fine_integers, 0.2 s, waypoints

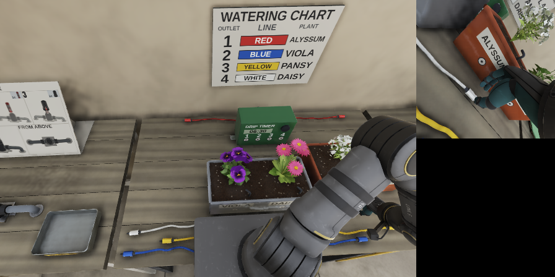R 204 -362 882, 6 -15 -99, 100 5 6, 24, tips 13 21 104, 20 58 106, 6 58 105. Base. Head -3 53. Camera 13 154 1558, 60 -3 -80, -5 -100 0
20392,-36152,88247,20613,21610,-1028,2439,1266,2091,10450,1963,5786,10570,566,5794,10508,0,0,0,-497,9317

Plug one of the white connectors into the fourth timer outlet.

20309,-35506,85364,20411,21810,-985,2470,1280,2084,10452,1962,5796,10573,480,5881,10574,-17,1,0,-502,9313
